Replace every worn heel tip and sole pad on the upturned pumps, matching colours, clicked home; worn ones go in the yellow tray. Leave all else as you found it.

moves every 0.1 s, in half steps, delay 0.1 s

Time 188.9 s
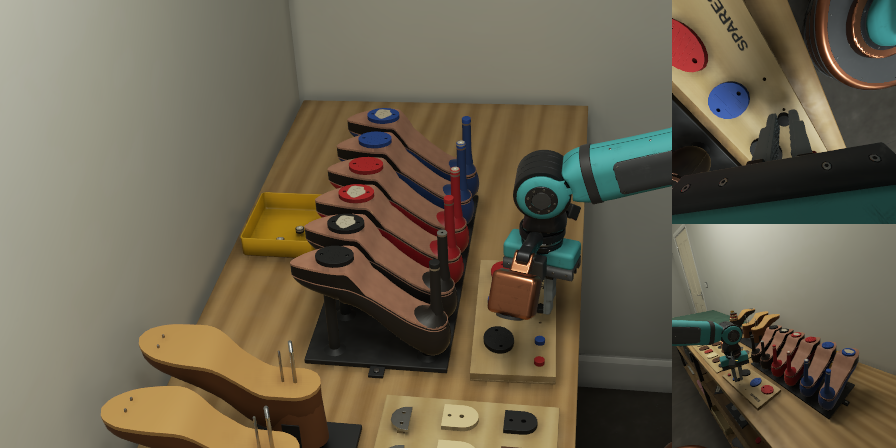C533 R559786604500600500589500455014

R487468504
R471434506
R449392510
R433364512
R423346515
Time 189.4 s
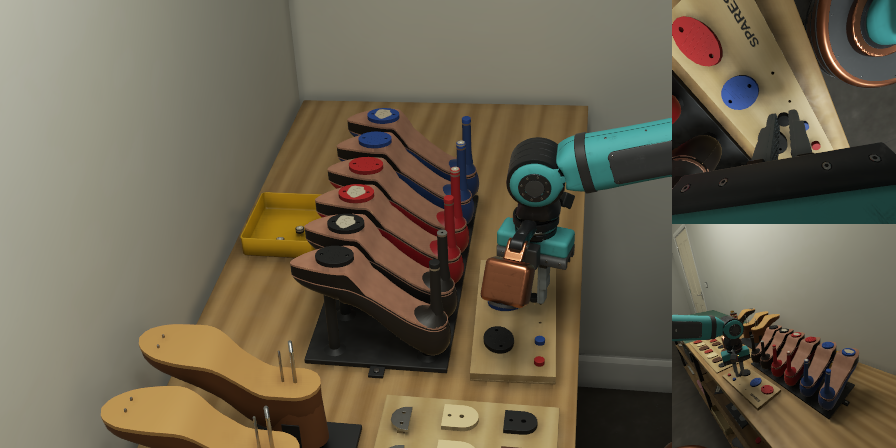C533 R556779605500600500589500455014

R417340515
R415344515
R415358515
R405394518
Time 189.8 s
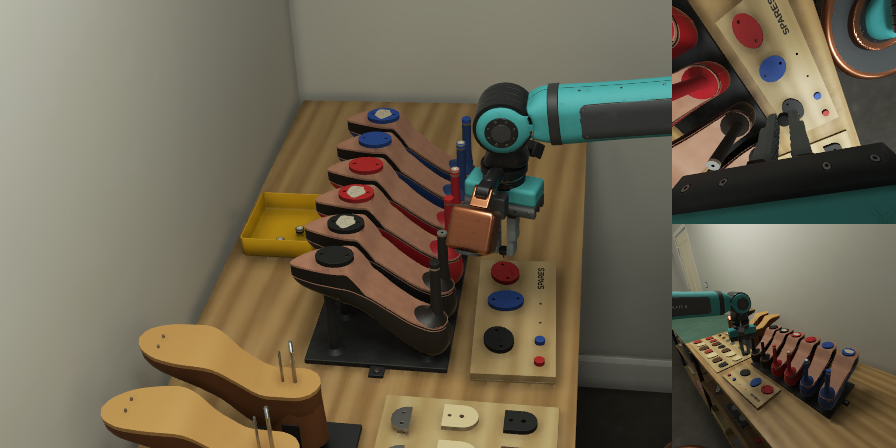C533 R542753608500600500589500455014

R398434520
R401478519
R417506517
R447514511
